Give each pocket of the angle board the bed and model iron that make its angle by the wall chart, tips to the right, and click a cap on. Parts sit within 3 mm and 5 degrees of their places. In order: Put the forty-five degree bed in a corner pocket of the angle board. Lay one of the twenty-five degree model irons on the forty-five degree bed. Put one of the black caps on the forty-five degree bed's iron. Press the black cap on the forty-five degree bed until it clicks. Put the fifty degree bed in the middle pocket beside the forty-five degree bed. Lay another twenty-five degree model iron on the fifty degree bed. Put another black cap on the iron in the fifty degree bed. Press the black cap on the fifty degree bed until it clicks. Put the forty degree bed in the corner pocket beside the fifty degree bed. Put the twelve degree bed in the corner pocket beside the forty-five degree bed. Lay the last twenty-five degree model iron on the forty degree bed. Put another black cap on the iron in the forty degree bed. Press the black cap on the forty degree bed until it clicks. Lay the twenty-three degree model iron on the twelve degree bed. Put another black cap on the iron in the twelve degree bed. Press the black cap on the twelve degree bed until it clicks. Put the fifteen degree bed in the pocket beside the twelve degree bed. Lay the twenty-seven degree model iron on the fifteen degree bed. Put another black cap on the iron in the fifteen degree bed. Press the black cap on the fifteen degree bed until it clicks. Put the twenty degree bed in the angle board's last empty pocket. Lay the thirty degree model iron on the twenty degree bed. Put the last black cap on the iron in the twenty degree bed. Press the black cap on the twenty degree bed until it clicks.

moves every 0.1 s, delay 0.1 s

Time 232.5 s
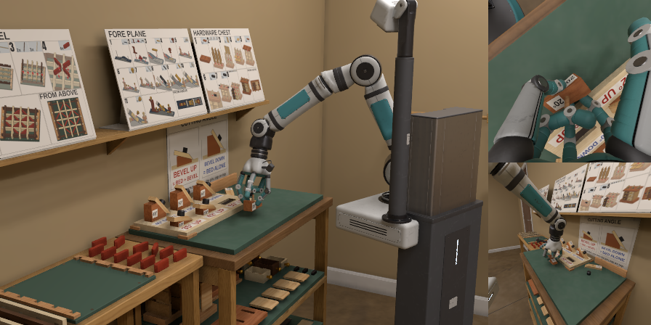C512 R507643756484594471412500547033t500477647i609465631m515521647r486521647l520506593e602531754

R501498500
hold
hold
R498497504
R493494509501501501500
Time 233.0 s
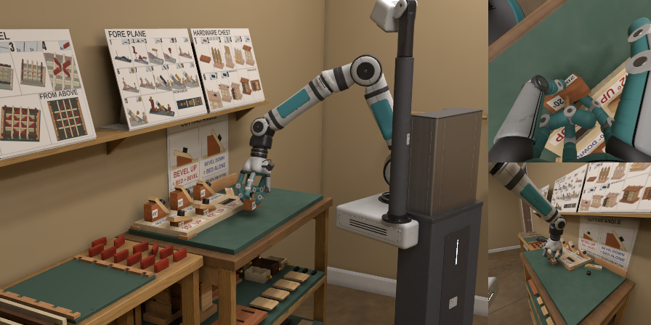C512 R507643756484594471412500547033t500477647i609465631m515521647r486521647l520506593e602531754

R487493516501501503500
R481492521501501504500
R475494527501501505500
R471496531501501505500
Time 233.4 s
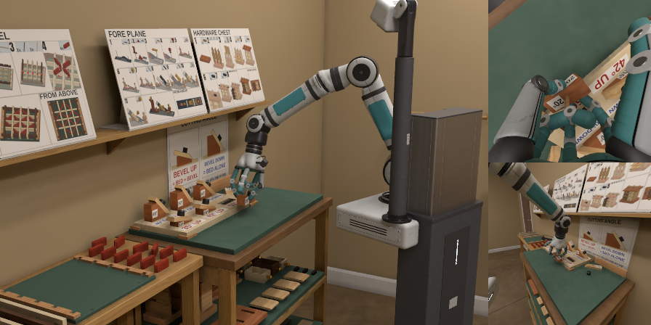C512 R499640764480594472413496549033t500477647i609465631m515521647r486521647l520506593e599532756

R473500531501501505500
R477501526501501505500
R482502519501501504500
R487502514501500503500
